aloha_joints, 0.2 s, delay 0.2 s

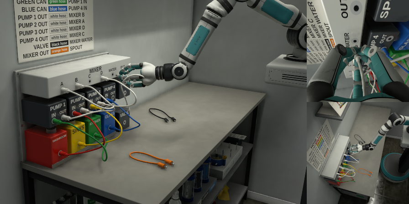R joints -36 53 99 -158 55 43, 729 388 294, 94 30 -15, -33 73 -60, 11, tips 0 -12 146, 10 -2 146, 7 11 146, -9 13 147, -14 -5 147. Torso joints 878. Base. Camera -110 1666 641, 45 -84 -29, -88 -48 3
[-0.624, 0.934, 1.720, -2.758, 0.958, 0.743, 0.07, 0.000, -0.012, 0.146, 0.010, -0.002, 0.146, 0.007, 0.011, 0.146, -0.009, 0.013, 0.147, -0.014, -0.005, 0.147, 0.878, 0.000, 0.000, 0.000]

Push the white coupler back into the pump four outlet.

[-0.624, 0.944, 1.704, -2.749, 0.961, 0.742, 0.15, 0.000, 0.013, 0.128, -0.023, 0.007, 0.117, -0.013, -0.018, 0.117, 0.013, -0.018, 0.117, 0.022, 0.007, 0.116, 0.878, 0.000, 0.000, 0.001]
